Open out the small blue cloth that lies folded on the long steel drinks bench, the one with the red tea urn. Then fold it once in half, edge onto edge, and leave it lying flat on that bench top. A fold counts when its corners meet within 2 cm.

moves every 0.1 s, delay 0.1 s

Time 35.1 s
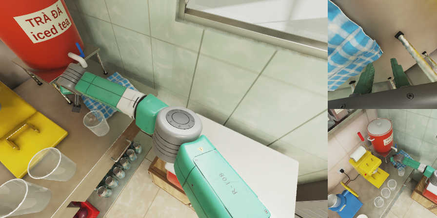C555 R407622360455577546413474458034e508576288

R545474494497482487513
R545475495498480488500
R546476497498479488511e532484509
R544478498498480489500e528483507
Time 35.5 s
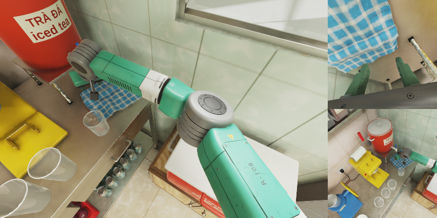C555 R425611358460585534422487439054e523570294

R539480499498482490505e521484505
R530485499499486493500e516488504
R521490500499490495500
R512495500
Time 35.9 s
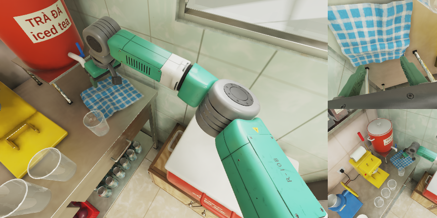C555 R440603357464590523438495422070e533565296

hold
hold
hold
R500512499498502497506
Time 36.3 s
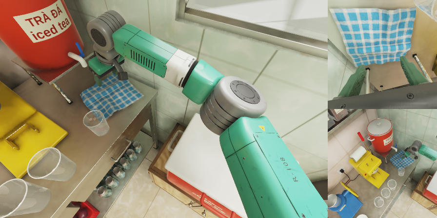C555 R443602357465591521441496419070e534563296

R501525497496504494517
R502539495493506490500
R503546494492507488526
R503550494492508488500
